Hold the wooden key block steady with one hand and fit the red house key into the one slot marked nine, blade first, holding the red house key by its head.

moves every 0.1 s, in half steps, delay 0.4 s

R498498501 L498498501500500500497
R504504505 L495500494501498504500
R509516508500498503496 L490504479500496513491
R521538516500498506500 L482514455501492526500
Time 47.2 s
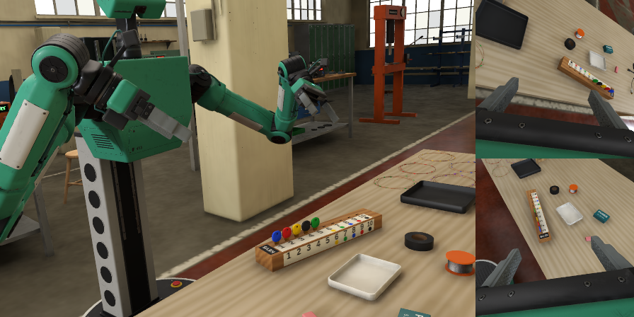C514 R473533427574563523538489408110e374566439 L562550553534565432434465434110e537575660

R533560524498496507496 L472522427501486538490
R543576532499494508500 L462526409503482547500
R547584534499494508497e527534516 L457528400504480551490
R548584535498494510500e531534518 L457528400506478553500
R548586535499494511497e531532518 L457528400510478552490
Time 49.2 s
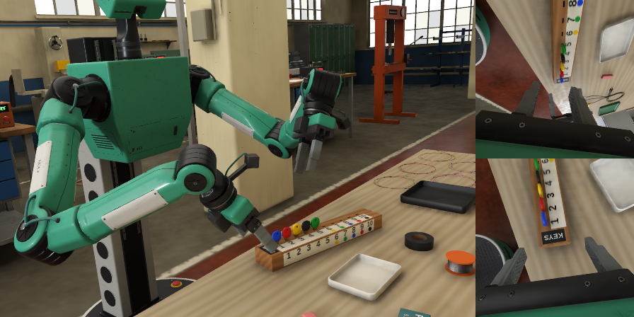C514 R505594448548582531554500416092e394584450 L534569482470587460537472411046e533569583

R498494504 L501496507
hold
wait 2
R504506505500500500497 L496500495501500502500
R509514508 L494504487504498505494
R515528511500500500495 L488508473505494509500
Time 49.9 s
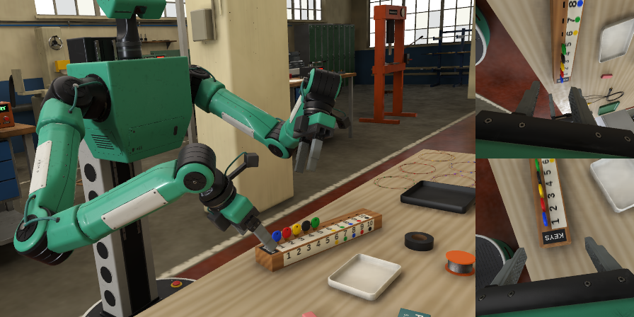C514 R504594448548582531554500416092e394584450 L534569483470587460537472411046e533570583

R519536513500500500491 L482510460508492512490
R520540514 L478514446512490514500
R520538514 L474520438514488517497
R516532513 L472534445514488517500
R511522509498500501492e512512514 L472544458514488517500
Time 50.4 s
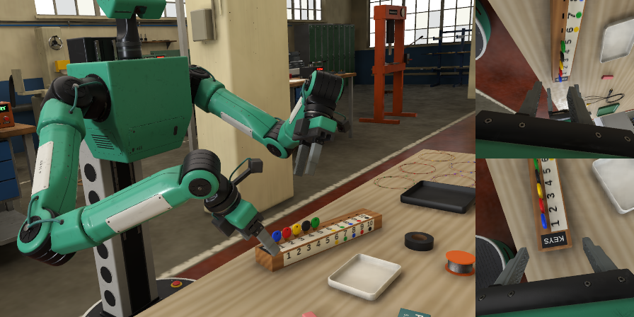C514 R507598450548582531554500416080e395586451 L532571478467586462541476412033e531569580

L475550474512490514500
R501500504499500498473 L480546488508494509500
L486534496504496505500
L492520499503498503500
R500498503500500500500 L496508501501498502500
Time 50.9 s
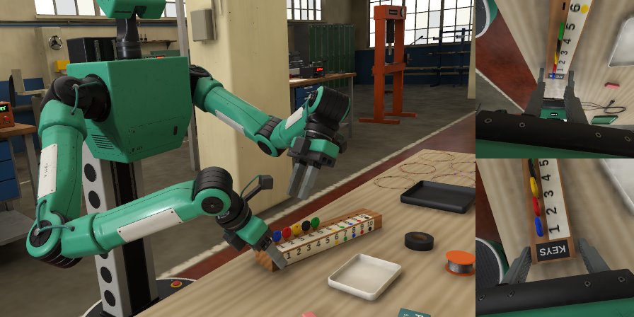C514 R511606452548582531554500416072e398589455 L526578465459586469551493414030e524564567

hold
hold
hold
L497508500500500500497
L495518497500500500493e487504490
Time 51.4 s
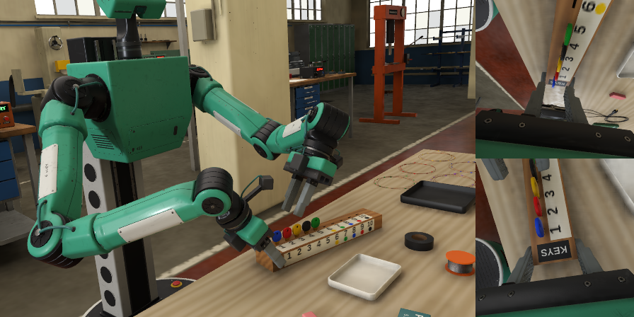C514 R511607452548582531554500416060e398589455 L523586463455585471554500416030e521565565

L490528495
L489530493500500500497
L490530495
L492524496
L493520498
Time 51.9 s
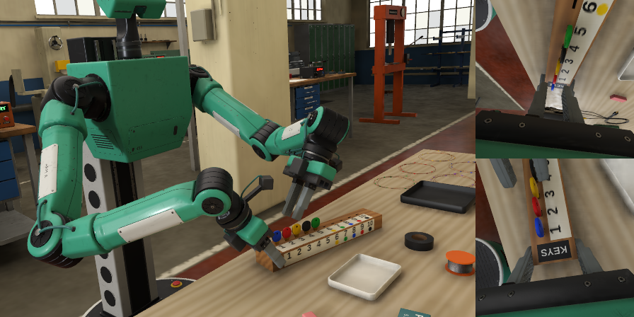C514 R511607452548582531554500416060e398589455 L522589462455585472554500416023e520566565

L494516500
L496510501
L497502503500500500497
hold
L500498503500500500483
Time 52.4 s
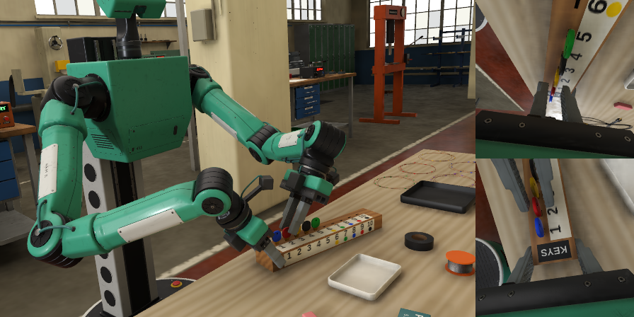C514 R511607452548582531554500416060e398589455 L520596460455585472554501416020e517568564

hold
hold
hold
hold
hold
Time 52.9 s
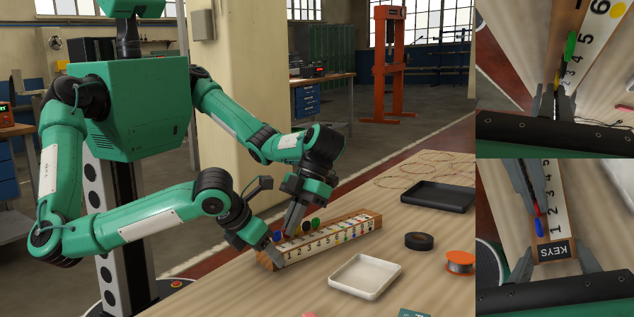C514 R511607452548582531554500416060e398589455 L520597460455585472554501416003e517569564

L500490503
L500482503
L500470503
L500464503
L500466503
L498476504
L498488504
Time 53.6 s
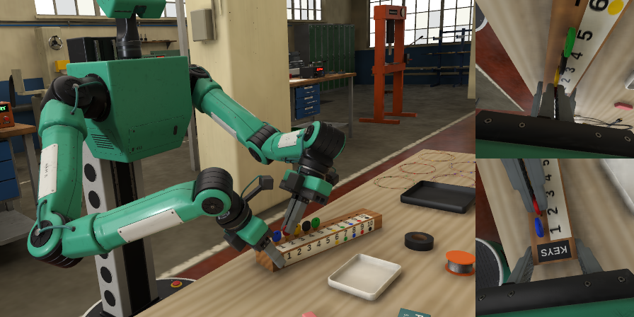C514 R511607452548582531554500416060e398589455 L520596460455585472554501416003e517568563

L500494503
hold
hold
L498486504
L501470504
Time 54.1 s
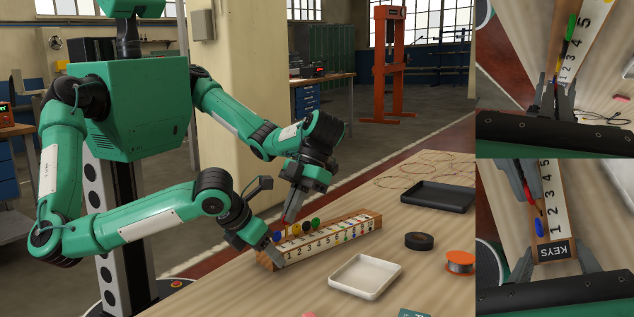C514 R511607452548582531554500416060e398589455 L520590460455585472554501416003e518566563

L512448511
L528438521
L554456539e526482515
L574482553e530494527
L584500560
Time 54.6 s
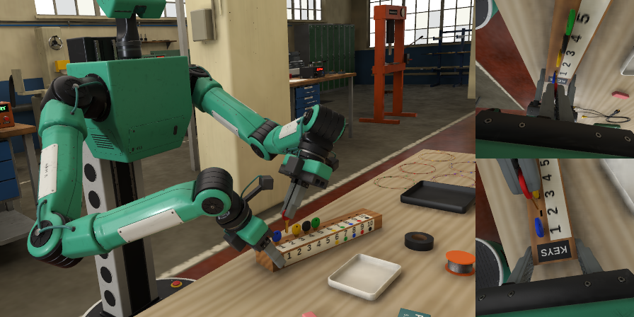C514 R511607452548582531554500416060e398589455 L520586460455585472554501416003e519565563

L587504560
L586510558
L583512558
L579514556
L572516551
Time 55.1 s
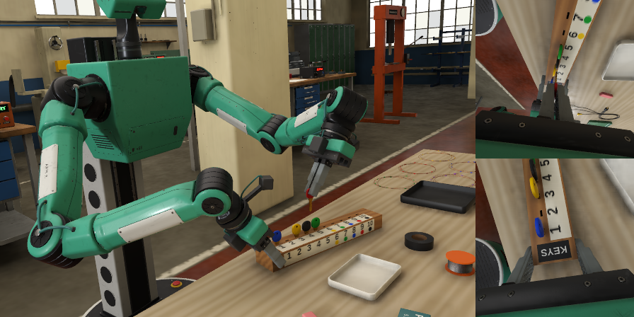C514 R511607452548582531554500416060e398589455 L537579472455585472554501416003e526562568

L554520539
L533522524
L516526513
R498498501 L502526506
L497516503
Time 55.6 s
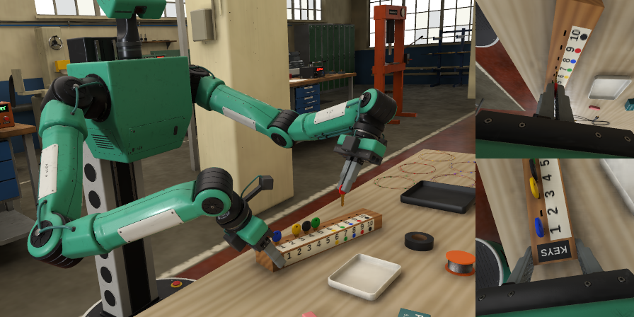C514 R511607452548582531554500416060e398589455 L558583485455585472554501416003e535560578

hold
hold
hold
L500498503
R500498503 L500502503
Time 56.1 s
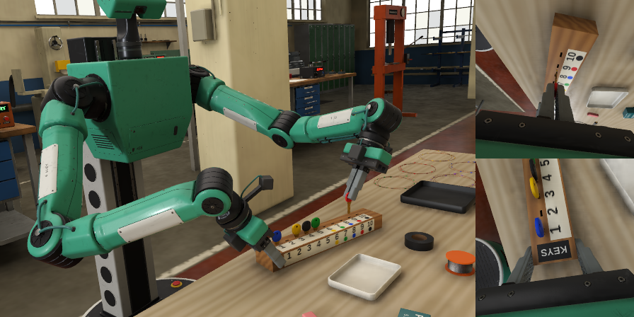C514 R511607452548582531554500416060e398589455 L561589487455585472554501416003e536561580

L498508501
L498510501
L498508501
L498504501
L498502501
hold
R498498501 L501500502
hold
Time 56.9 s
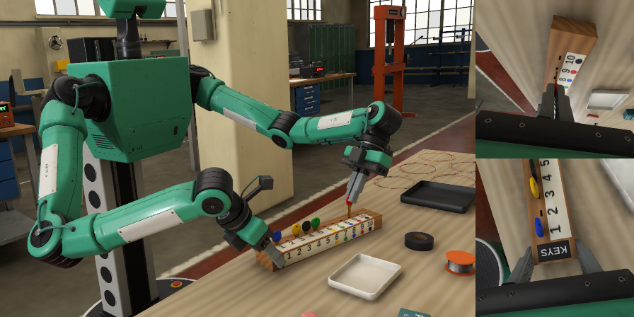C514 R511607452548582531554500416060e398589455 L561591487455585472554501416003e535561580

L500504503
L498504504
hold
hold
hold
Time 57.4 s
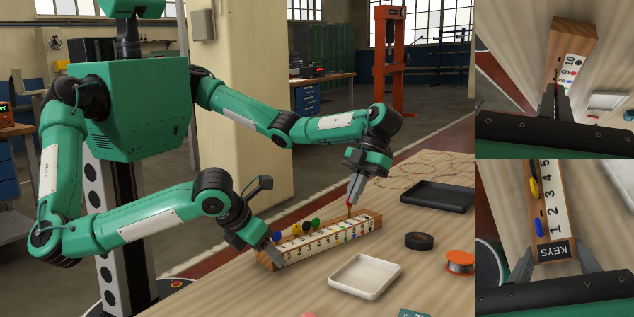C514 R511607452548582531554500416060e398589455 L561591487455585472554501416003e535561579

hold
hold
L496498501
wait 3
L497504503
L497512503e491506492
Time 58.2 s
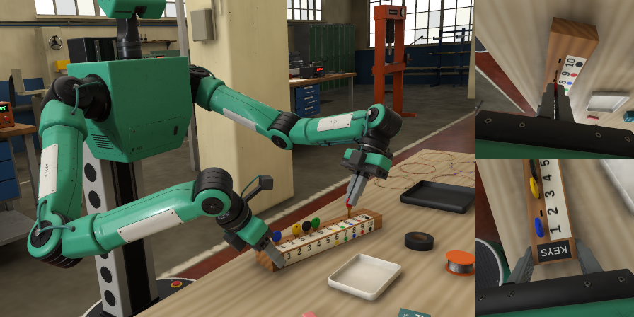C514 R511607452548582531554500416060e398589455 L561592487455585472554501416003e535562580

L497518503
L496518501
L498516501
L498512501
hold
hold
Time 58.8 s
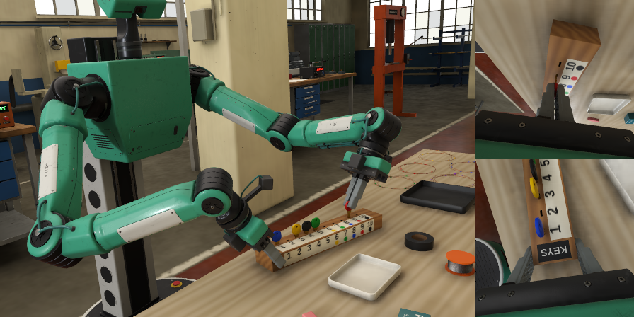C514 R511607452548582531554500416060e398589455 L561595487455585472554501416003e534563579

L497500503500500500522
R500498503500500500528 L497496503500500500528
L501486504
R498496501499500498516 L506472508499500498516
R493486498 L512450514
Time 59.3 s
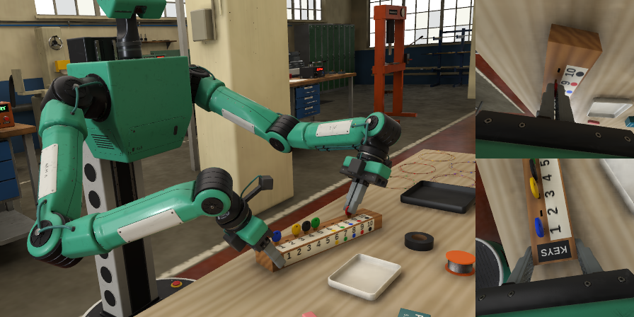C514 R511607452548582531554500416060e398589455 L561597486455585472554501416003e533564579

R488474495498500501504 L512430524500500500511
R475452489 L505420540
R461432485500500500500 L497422555500500500509e529492549
R445424497 L489432564e540488566
R435426513 L486440561e538482567
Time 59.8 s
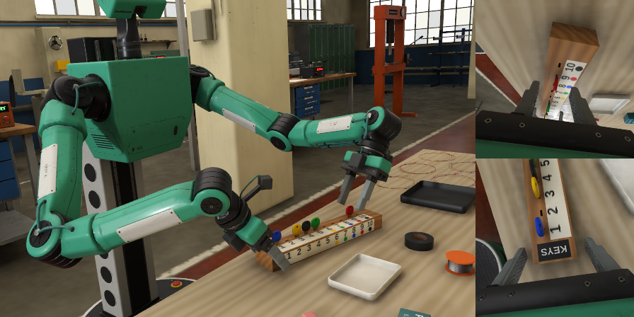C514 R510606452549582531554500416090e397589455 L562592488456585472554500416047e535562580

R432434521 L488458547e529482549
R437440522 L492472531e516486528
R453456519 L494488515e508492512
R472474513 L498496507498500501503
R486488509 L500500503
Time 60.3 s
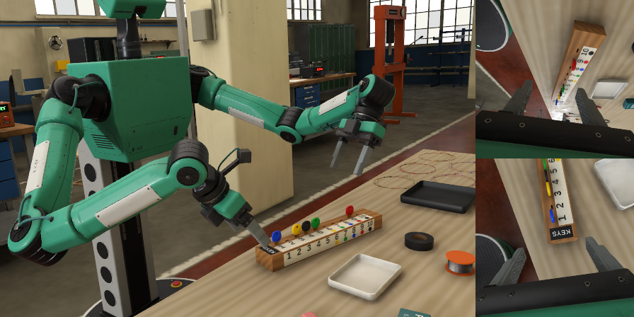C514 R501592450549582531554500416094e389584450 L562575499456585471555500416068e543559594

R495494504
hold
hold
hold
hold
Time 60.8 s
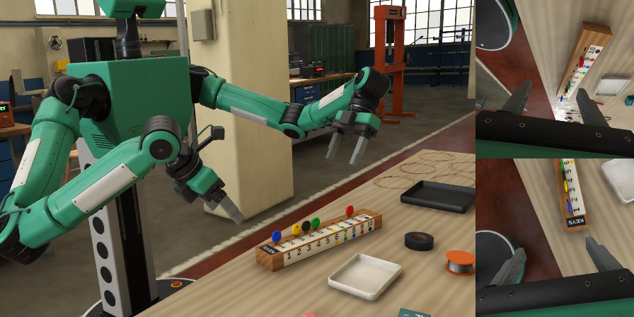C514 R489581454549582531554500416094e382581447 L560571504456585471555500416071e546558599

hold
hold
hold
hold
hold
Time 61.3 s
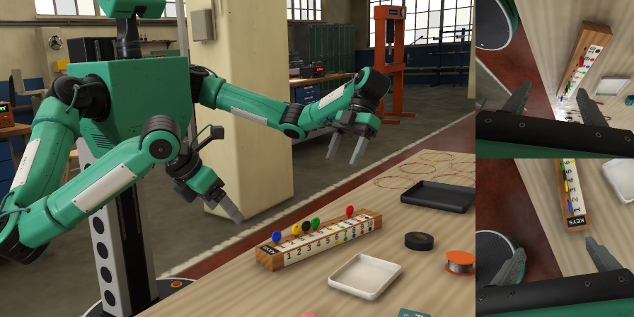C514 R489580454548582531554500416094e382581447 L560571504456585471555500416071e546558599

hold
hold
